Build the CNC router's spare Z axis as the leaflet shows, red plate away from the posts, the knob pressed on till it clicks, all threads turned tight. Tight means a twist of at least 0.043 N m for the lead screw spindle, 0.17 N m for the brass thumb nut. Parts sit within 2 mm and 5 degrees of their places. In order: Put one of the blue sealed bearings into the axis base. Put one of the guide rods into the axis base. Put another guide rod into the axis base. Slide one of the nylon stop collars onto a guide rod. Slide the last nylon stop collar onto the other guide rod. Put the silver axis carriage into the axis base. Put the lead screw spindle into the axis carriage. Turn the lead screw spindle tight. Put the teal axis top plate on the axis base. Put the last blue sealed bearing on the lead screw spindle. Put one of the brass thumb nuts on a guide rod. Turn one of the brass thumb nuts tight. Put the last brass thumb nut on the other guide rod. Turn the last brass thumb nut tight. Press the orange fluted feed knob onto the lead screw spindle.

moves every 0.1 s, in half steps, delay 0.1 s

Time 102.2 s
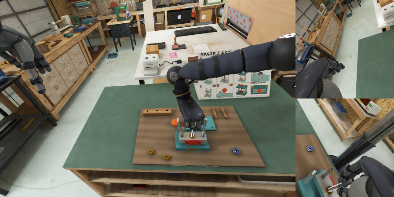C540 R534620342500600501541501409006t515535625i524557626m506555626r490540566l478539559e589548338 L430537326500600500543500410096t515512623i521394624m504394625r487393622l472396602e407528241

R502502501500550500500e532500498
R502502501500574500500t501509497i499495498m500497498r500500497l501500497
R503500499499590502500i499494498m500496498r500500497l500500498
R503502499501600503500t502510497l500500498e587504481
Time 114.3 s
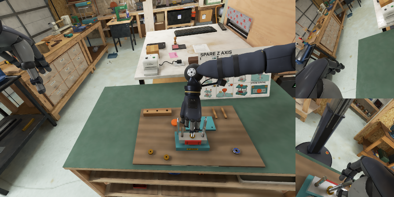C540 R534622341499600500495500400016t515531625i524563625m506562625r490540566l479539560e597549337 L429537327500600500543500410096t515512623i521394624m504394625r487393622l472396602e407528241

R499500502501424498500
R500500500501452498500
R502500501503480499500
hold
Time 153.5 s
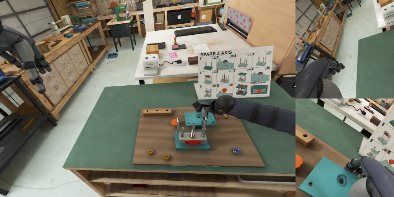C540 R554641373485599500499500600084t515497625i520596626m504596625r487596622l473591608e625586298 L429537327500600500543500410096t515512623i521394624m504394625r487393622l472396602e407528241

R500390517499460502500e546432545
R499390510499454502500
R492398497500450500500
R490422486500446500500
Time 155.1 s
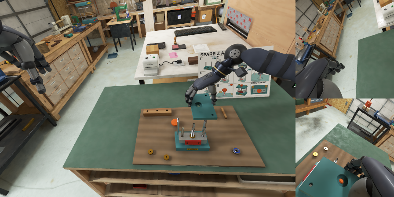C540 R545608359500599484400500500084t514497625i521596625m504597625r488597622l473592608e626566317 L429537327500600500543500410096t515512623i521394624m504394625r487393622l472396602e407528241

R484496473500444500500
R483498475499444502500
R483498477500446500500
R481498475500446500500
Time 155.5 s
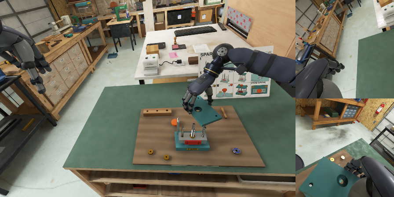C540 R542608354505599485409499459084t514497625i521596625m504597625r488597622l473592608e617567322 L429537327500600500543500410096t515512623i521394624m504394625r487393622l472396602e407528241

R481498475500446500500
R481500476500446500500
R481500476500444500500
R481500476500444500500
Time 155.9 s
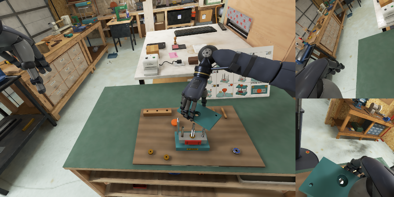C540 R538608349510599489433499426084t514497625i521596625m504597625r488597622l473592608e606567326 L429537327500600500543500410096t515512623i521394624m504394625r487393622l472396602e407528241

R481500476501446498500t501533499r500495500e456480523
R483500477501448498500e464470526
R486500478500452500500e468466525
R488500481500460500500r500494501e472468520
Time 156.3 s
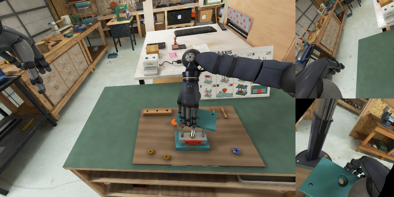C540 R534609344514599495468499405084t514497625i521596625m504597625r487597621l473592608e597562331 L429537327500600500543500410096t515512623i521394624m504394625r487393622l472396602e407528241

R490500486500468500500e477470517
R492504491500476500500e483476513
R496508492500486500500e489488507
R498506495e495494502
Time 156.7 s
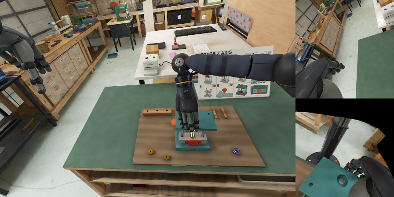C540 R532610342515599498489500401084t514497625i520596625m504597625r487597622l473592608e593558334 L429537327500600500543500410096t515512623i521394624m504394625r487393622l472396602e407528241

Re497498501
hold
hold
hold
R501498503
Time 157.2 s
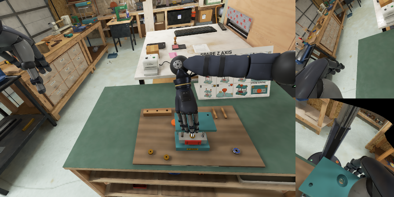C540 R532611341515599498490500400084t514497625i520596625m504597625r487597622l473592608e593557334 L429537327500600500543500410096t515512623i521394624m504394625r487393622l472396602e407528241

R502500507
R502500511
R502498513500498500500
R502500511
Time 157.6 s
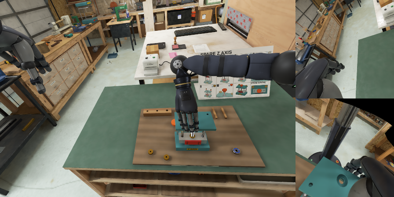C540 R533612344515599498491499400084t514497625i520596625m504597625r487597622l473592608e592557334 L429537327500600500543500410096t515512623i521394624m504394625r487393622l472396602e407528241

R502504507
R501504503
R500502500
hold
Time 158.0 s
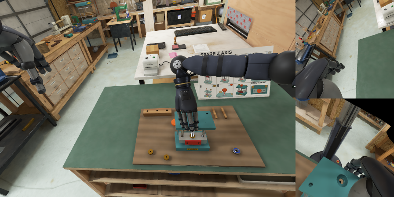C540 R533613345515599498491499400084t514497625i520596625m504597625r487597622l473592608e592557334 L429537327500600500543500410096t515512623i521394624m504394625r487393622l472396602e407528241

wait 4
R501496498
hold
hold
hold
R501500498
hold
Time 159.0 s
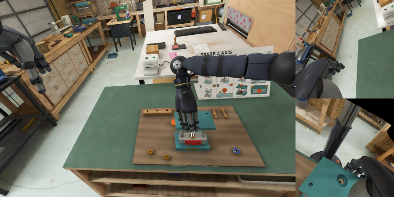C540 R533613345515599498491499400084t514497625i520596625m504597625r487597622l473592608e592558334 L429537327500600500543500410096t515512623i521394624m504394625r487393622l472396602e407528241

R503502499
R502502501
R500502500
R499502497
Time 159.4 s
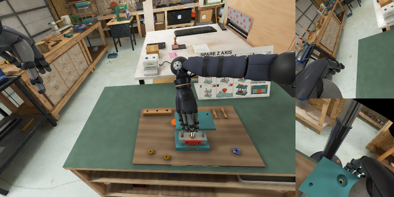C540 R533614345515599498491499400084t514497625i520596625m504597625r487597622l473592608e592558334 L429537327500600500543500410096t515512623i521394624m504394625r487393622l472396602e407528241

R499504497
R501504498
R501502498
R500502500
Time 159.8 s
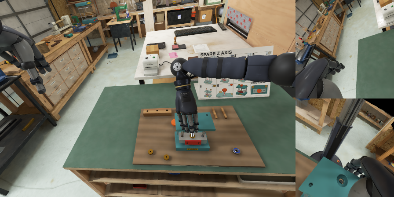C540 R533615344515599498491499400084t514497625i520596625m504597625r487597622l473592608e592558334 L429537327500600500543500410096t515512623i521394624m504394625r487393622l472396602e407528241

R500502500
R501502498
R501504498
R501506498
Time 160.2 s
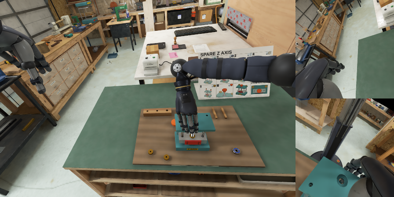C540 R533616344515599498491499400084t514497624i520596625m504596625r487597622l473592608e591559334 L429537327500600500543500410096t515512623i521394624m504394625r487393622l472396602e407527241

R501506498
R501506498
R501506498
R501506498
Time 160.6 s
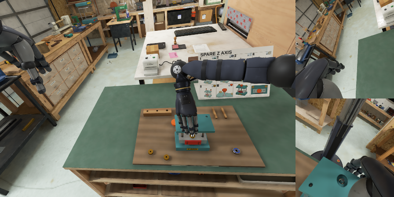C540 R533618344515599498491499400084t514497624i520596626m504596625r487596622l473592608e591560333 L429537327500600500543500410096t515512623i521394624m504394625r487393622l472396602e407528241

R501504498
R501502498
R501502498
R501502498
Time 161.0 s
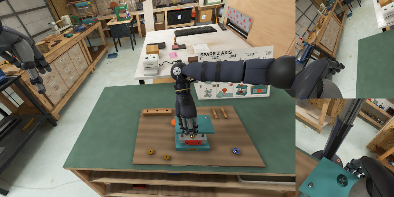C540 R533620344515599498491499400084t514497624i520596626m504596625r487596622l473592608e591560333 L429537327500600500543500410096t515512623i521394624m504394625r487393622l472396602e407528241

R501504498
R501506498
R501506498
R501506498
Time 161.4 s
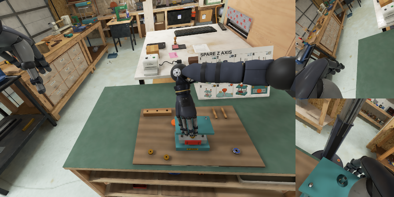C540 R533621344515599498491499400084t514497624i520596626m504596625r487596622l473592608e590561333 L429537327500600500543500410096t515512623i521394624m504394625r487393622l472396602e407528241

hold
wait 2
R501500498t500517501i500492501m501495500r500498500l500501500
R501498498t500501500i500500501m500499500r500500501l500501500
R501488498t500499500i500502500m500502500r500502500
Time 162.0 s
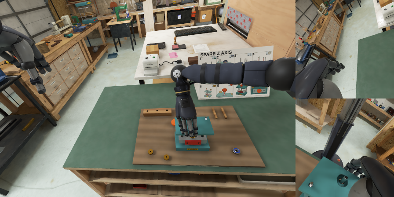C540 R533622344515599498491499400085t514496624i520596626m504596625r487597622l473592608e590561333 L429537327500600500543500410096t515512623i521394624m504394625r487393622l472396602e407528241

R502478501t500498500i500503500m500503500r500503500l500502499
R500466500t500497500i500504500m500504500r500504500l500504498
R500464500t500494499i500507499m500507500r500507500l499511495
R500474500t501495499m500506500r500506500l500510496
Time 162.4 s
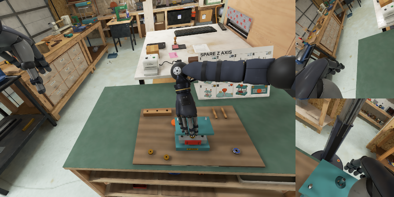C540 R533617344515599498491499400093t514492624i521601626m504600625r487601622l473592608e591559333 L429537326500600500543500410096t515512623i521394624m504394625r487393622l472396602e407528241

hold
Rl499504498
hold
Rl499502499
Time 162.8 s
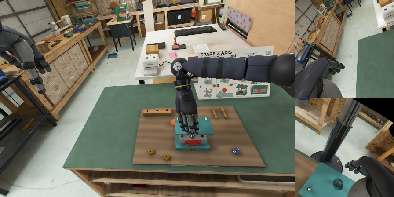C540 R533615344515599498491499400096t515489623i521604625m504605625r487605622l472604603e592559334 L429537326500600500543500410096t515512623i521394624m504394625r487393622l472396602e407528241

hold
Ri501501500
Rr500493501l500499501
Ri502501500m501501500r501465496l502480506
Rt500499500i502501500m502501500r502439471l506449498
Ri502501500m502501500r502447451l508439471
Rr501472452l505459453
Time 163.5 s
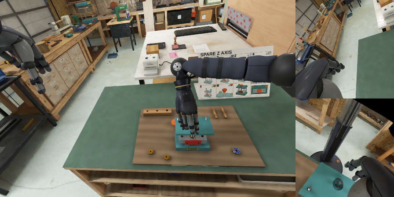C540 R533615344515599498491499400096t515488623i523605624m505606625r488554606l476566607e592559334 L429537326500600500543500410096t515512623i521394624m504394625r487393622l472396602e407528241

Rr501494472l502486463
Rl500500481
Rr501501497l501500496
R511496498500502500500t500508502i500491501m500492500r500501498l500501497
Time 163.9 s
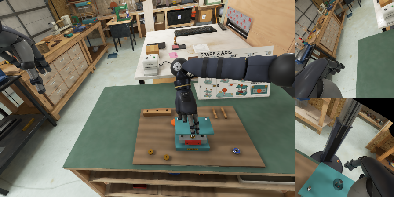C540 R533615344515599498491499400096t515488623i524605625m506606625r490539567l479538561e592559334 L429537326500600500543500410096t515512623i521394624m504394625r487393622l472396602e407528241

R529490491500508500500t500512502i500487501m500488500e540492499
R550486483501514503500t500511501i500488500m500488500e570490494
R569482479502518505500t500511500i500490500m500488500e594488486
R586482472502522507500t500509500i500491500m500488500
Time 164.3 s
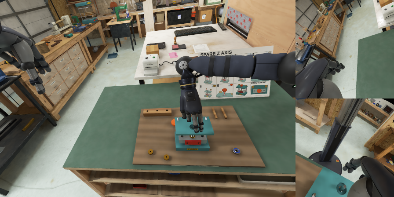C540 R540613342514599498484500401078t515500625i523591625m506594625r490540566l478539560e605557332 L429537327500600500543500410096t515512623i521394624m504394625r487393622l472396602e407528241

R596484467502526507500t500509500i500495500m500495500
R598500468502528507500t500503500i500497500m500496500
R593526469502528507500t500502500i500498500
R584552472500528506500t500499500i501500500m500499500
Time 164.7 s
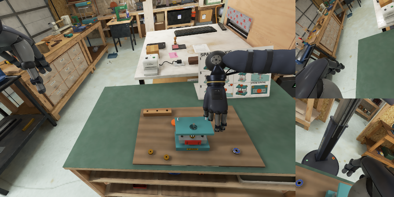C540 R561611335508600498465501406062t515508625i523585626m506585625r490540566l478539560e631553322 L430537326500600500543500410096t515512623i521394624m504394625r487393622l472396602e407528241

R569572479502530505500t500508500i500496500m500496500r500500499l501500499
R555588483502528505500t500501500i500499500m500499500r500500501l501500500
R548594485502526507500t500507499i499496499m500495499r501500500l501500499
R541590486502524505500t500498500i500501500m500501500r500500501l500500501
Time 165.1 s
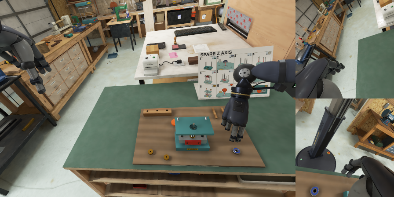C540 R574628331504600498446500416056t515512625i524582626m506582625r490540566l479539559e643552312 L430537326500600500543500410096t515512623i521394624m504394625r487393622l472396602e407528241

R534576488502522505500
R522558491502514505500t500497500
R512542496e499506497
R503526499l500500499
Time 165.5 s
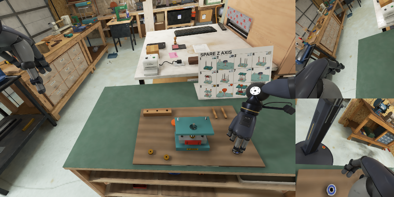C540 R581643329500600499435499424057t515511625i524583626m506583625r490540566l479539560e645554309 L430537326500600500543500410096t515512623i521394624m504394625r487393622l472396602e407528241

R500512500
hold
hold
hold
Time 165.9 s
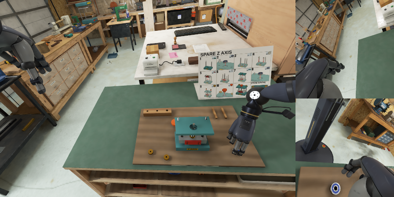C540 R581646329500600500436500424057t515511624i524583626m506583625r490540566l478539559e644554309 L429537327500600500543500410096t515512623i521394624m504394625r487393622l472396602e407528241

R500512500501502498500t500505500i500495500m500495500
R498528499
R498534499t500505500i500495500m500495500
R500532500t500504500i500495500m500495500
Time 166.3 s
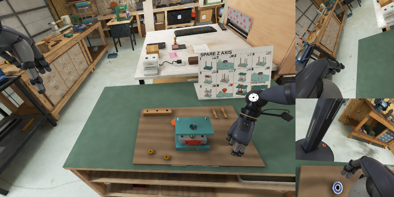C540 R581650329501600500435500424048t515515624i524578626m506578625r490540566l478539559e642557309 L429537326500600500543500410096t515512623i521394624m504394625r487393622l472396602e407528241

R500524500t500504500i500494500m500495500
R500518500t500504500i500494500m500495500
Rt500504500i500494500m500495500
Rt500504500i500494500m500495500
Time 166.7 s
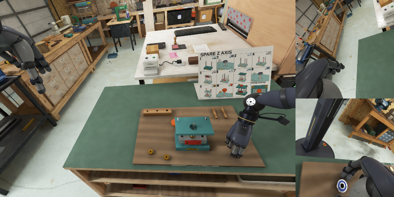C540 R581654329501600500435500424037t515519625i524571626m506572625r490540566l478539559e641560309 L429537326500600500543500410096t515512623i521394624m504394625r487393622l472396602e407528241

R500500500t500504500i500494500m500495500
Rt499505500i500494500m500495500
Rt499505500i500493500m500495500
Rt500505500i500493500m500495500
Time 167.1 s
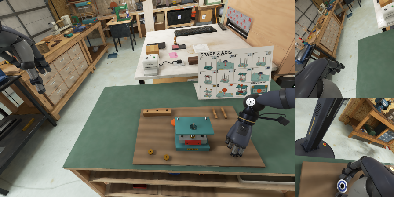C540 R581654329501600500435500424026t515524625i524565626m506566626r490540566l478539559e641560309 L429537326500600500543500410096t515512623i521394624m504394625r487393622l472396602e407528241

Rt500501500i500497499m500495500
Rt500504499i499496498m500499499
Rt501509498i499495498m500498498r500500498l501500498
Rt501512497i499495499m500498498r500500497
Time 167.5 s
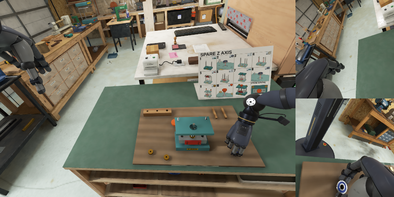C540 R581654329501600500435500424024t515524625i524563625m506565625r490540566l478539559e641560309 L429537326500600500543500410096t515512623i521394624m504394625r487393622l472396602e407528241

Rm500497499r500500497l501501497
Rt501510498i499494499m500496499r500500497
R499498497r500500497l501500498
R498488499r500500497l500500498
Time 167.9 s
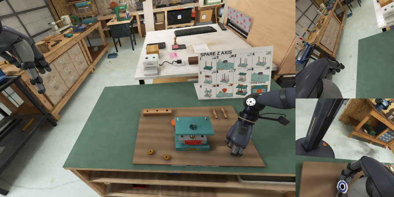C540 R581654329501600500435500424023t515526624i524563626m506565625r490540562l479540556e641559309 L429537326500600500543500410096t515512623i521394624m504394625r487393622l472396602e407528241

R496474501
R490454503500502500500i499494498r500500497l500500498
R484436505500504500500
R475418506500506500500r500501497l500501498
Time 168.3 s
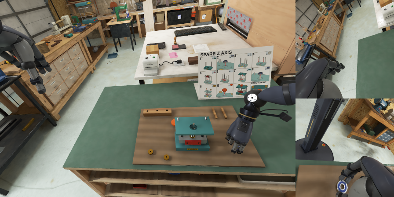C540 R579645329501600500434500425023t515525624i524563626m506565625r490540559l479540553e643555309 L430537327500600500543500410096t515512623i521394624m504394625r487393622l472396602e407528241

R468404508500506500500
R465398509500508500500
R463396510500508500500r500501499l500501499
R456400510500508500500
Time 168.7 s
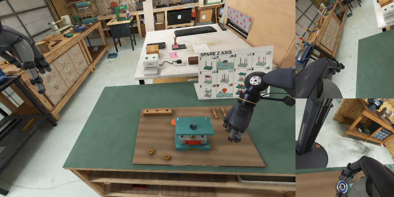C540 R571623331501600501430501429023t515525624i524563626m506564625r490541557l478541552e646548310 L429537326500600500543500410096t515512623i521394624m504394625r487393622l472396602e407528241

R444408515498508499500e486486523
R423434520498508499500r499501499
R407462525500508500500
R397486528500506500500
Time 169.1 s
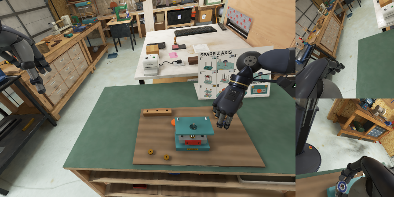C540 R556609335501600500426501433023t515525624i524563626m506564625r490542556l478542551e639549317 L430537326500600500543500410096t515512623i521394624m504394625r487393622l472396602e407528241

R400496527500506500500
R416500522500506500500
R435502516
R457508508501502503500
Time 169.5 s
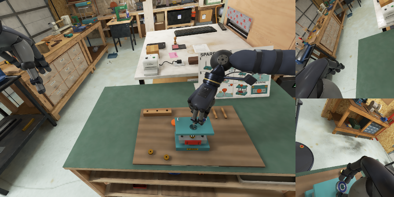C540 R537609340502600499423501436023t515525624i524563626m506564625r489542556l478542551e624556325 L429537327500600500543500410096t515512623i521394624m504394625r487393622l472396602e407528241

R477512507501502503500
R490510503
hold
hold
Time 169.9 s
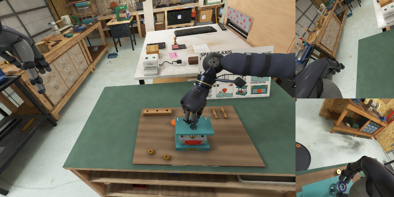C540 R534610341501600500423500437023t515525624i524563626m506564625r489542556l478542551e621558326 L430537327500600500543500410096t515512623i521394624m504394625r487393622l472396602e407528241

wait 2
R501504498
R501508498
R503510499
R500508500
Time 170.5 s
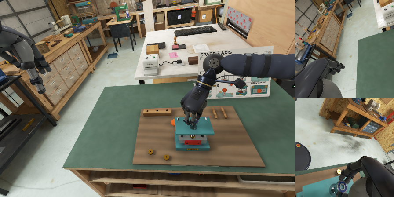C540 R534612341501600500423500437023t515525624i524563626m506564625r489542556l478542551e621558325 L429537326500600500543500410096t515512623i521394624m504394625r487393622l472396602e407528241

R500508500
R500508500
R500508500
R500506500
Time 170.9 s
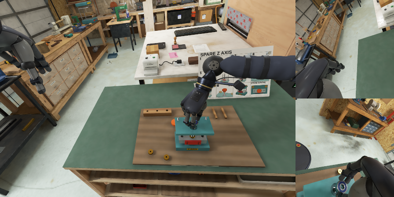C540 R534613341501600500423500437023t515525624i524563626m506564625r489542556l478542551e621559325 L429537326500600500543500410096t515512623i521394624m504394625r487393622l472396602e407528241

R500506500
R501506498
R501506498
R500508500
